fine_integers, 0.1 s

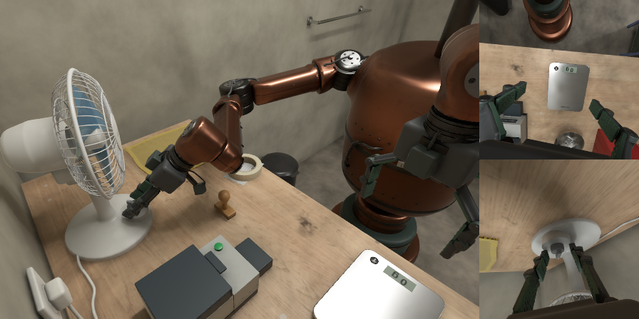R 832 -341 63, 54 -46 -71, 65 76 0, 52. L 540 150 194, 0 0 -100, 18 98 0, 138. Camera 954 200 565, -53 -60 -60, -75 66 -1
83156,-34133,6332,8233,22368,-3420,5159,53952,15036,19443,-2775,-31276,33,13800

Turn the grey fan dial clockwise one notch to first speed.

83035,-34109,6389,8230,22374,-3421,5154,53949,15020,19448,-2782,-31276,22,13800
